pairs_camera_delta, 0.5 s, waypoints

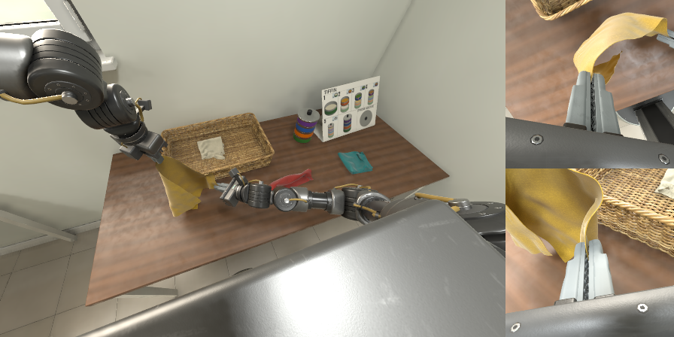R -139 73 700, -78 -7 63, 47 -73 49, 2. L -283 -30 520, -3 42 91, 94 32 -11, 2. Base. Camera 784, 0 -59 -81

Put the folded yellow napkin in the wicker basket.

R: position x=-13 y=-55 z=-37 rotation rx=-4.3 ry=+7.5 rz=-33.9 grip=-2 | L: position x=-74 y=+28 z=+9 rotation rx=+9.6 ry=+17.6 rz=+18.4 grip=-2 | base forward=+0 left=+0 turn_left=+0.0
